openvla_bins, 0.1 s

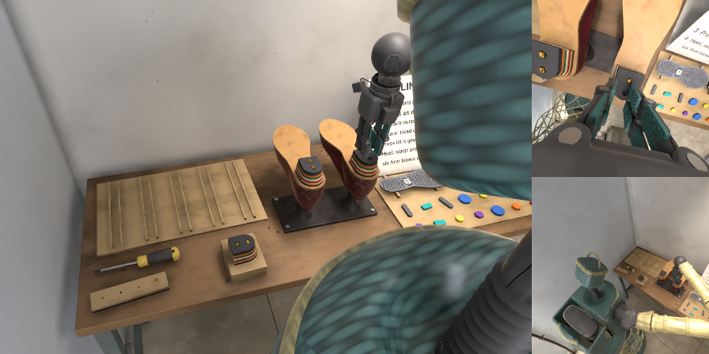R 250 -77 943, -3 74 67, 96 -16 23, 23. Base. Camera 822, 3 -74 -67

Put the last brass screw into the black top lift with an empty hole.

115 132 122 128 128 128 52 128 128 128
